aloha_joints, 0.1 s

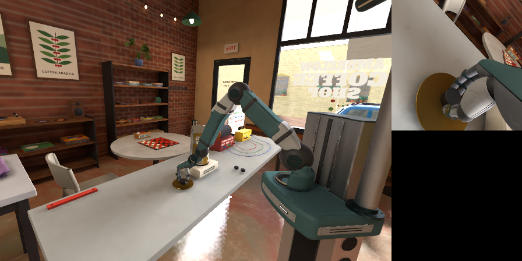R joints 43 42 114 -13 0, 470 -362 29, 0 0 -100, 73 -68 0, 31, tips 15 22 124, 22 68 125, 4 67 125. Torso joints 594. Base. Camera 527 577 550, -12 -97 -22, -99 12 4
[0.751, 0.730, 1.991, -0.226, -0.002, 0.32, 0.015, 0.022, 0.124, 0.022, 0.068, 0.125, 0.004, 0.067, 0.125, 0.594, 0.000, 0.000, 0.000]

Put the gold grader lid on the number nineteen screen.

[0.751, 0.720, 1.993, -0.217, -0.003, 0.16, 0.017, 0.046, 0.117, 0.021, 0.052, 0.120, 0.004, 0.060, 0.122, 0.595, 0.000, 0.000, 0.000]
